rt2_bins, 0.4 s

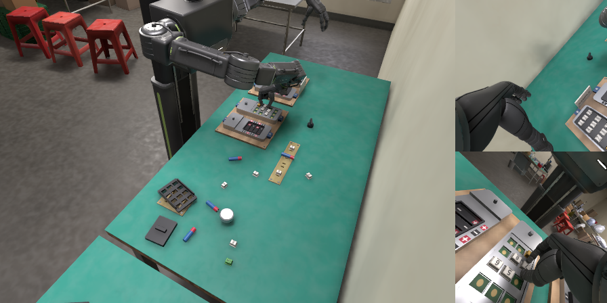R 332 106 43, 1 1 -100, -99 -15 -1, 7, tips 13 26 104, 14 52 105, 5 38 53, -8 36 47, -18 35 42. L 328 465 264, 0 0 -100, -100 0 0, 81, tips 13 10 103, 18 -89 104, 3 -90 105, -11 -90 102, -24 -88 86. Base. Camera 811 -768 763, -43 55 -72, 79 62 0

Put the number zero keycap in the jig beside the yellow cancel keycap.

0 133 122 148 128 128 117 230 127 127 128 128 129 128 128 126 133 128 127 133 128 127 133 128 128 128 128 128 128 0 128 128 128 128 128 128 128 128 128 128 128 128 128 128 128 128 128 128
